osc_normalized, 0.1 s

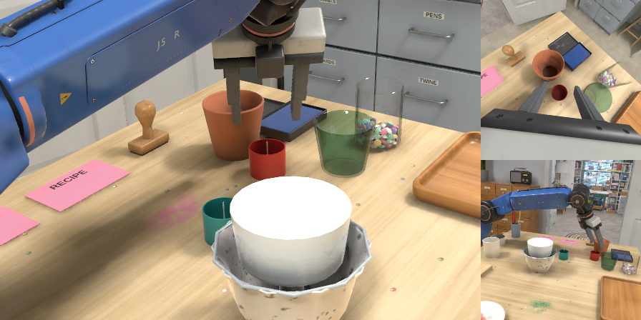R 283 -984 953, 32 -39 -86, -76 -65 0, 68. Camera -235 -283 1332, 56 -69 -46, -79 -61 -4

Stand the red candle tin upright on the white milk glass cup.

[0.000, 0.004, -0.008, 0.000, 0.000, 0.000, -0.06]
